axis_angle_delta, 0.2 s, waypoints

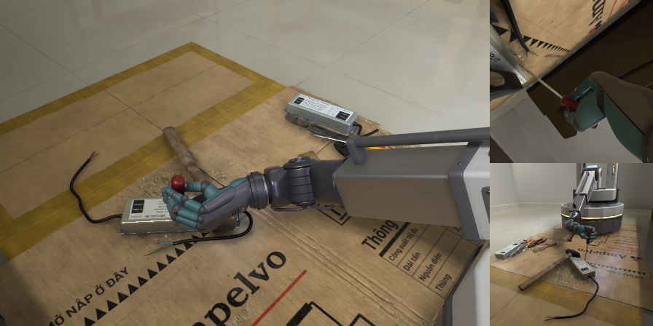R 733 194 154, 93 35 13, -31 91 -27, 3, tips 12 36 120, 23 56 121, 4 53 121, -11 54 118, -27 58 107. Camera 325 434 655, 51 -53 -68, -72 -69 0

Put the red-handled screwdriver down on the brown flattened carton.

position: 0.0 0.0 0.0; rotation: -0.79 -0.61 -0.07 0.2; gripper: 0.0; thumb: 0.8 3.7 -2.0; index: -0.3 -2.3 -1.0; middle: 0.0 -0.8 -0.4; ring: 0.0 -0.3 -0.1; little: 0.0 0.0 0.0
